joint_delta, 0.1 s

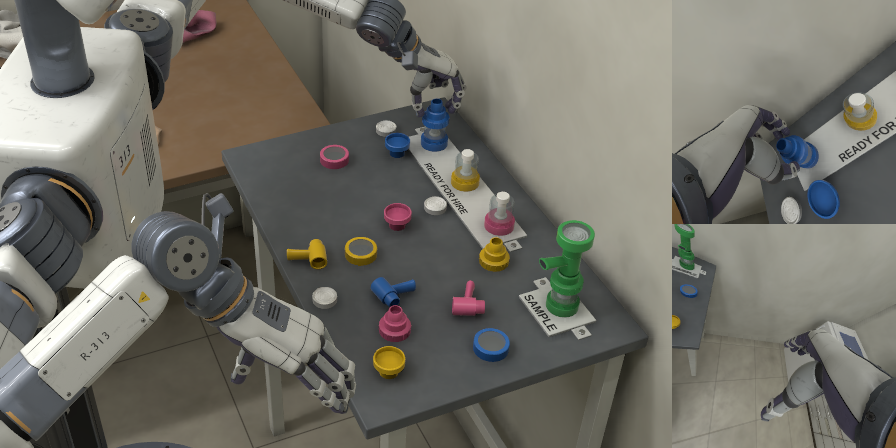R joints 117 88 -85 135 86 -86 47, 400 -330 319, 0 0 -100, 100 0 0, 96, tips 15 -12 123, 21 106 124, 4 106 125, -13 107 122, -28 104 102. L joints 78 88 -94 99 58 -47 52, 511 548 89, 1 0 -100, -91 -41 -1, 45, tips 16 -17 125, 24 -76 125, 6 -77 126, -10 -41 66, -21 -39 60. Torso joints 736. Base. Camera 561 -1046 1186, -11 74 -66, 99 14 -1

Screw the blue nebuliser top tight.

R499500499500499502500500 L499450508516397317793501t500501500i500500500m499499500r500500500l500500500 B500500500
